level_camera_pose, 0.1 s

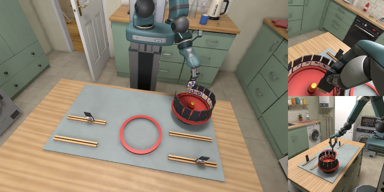R 258 407 536, 32 95 -1, 9 -5 -99, 0, tips 15 39 124, 21 53 126, 4 55 125. Base. Camera 1479, 3 72 69, 100 -5 0
R565602384532595499509495401000t500500500i500500500m500500500 B500500500

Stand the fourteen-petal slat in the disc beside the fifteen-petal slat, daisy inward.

R567607396532595501516496401000t501511496i499493497m500497499
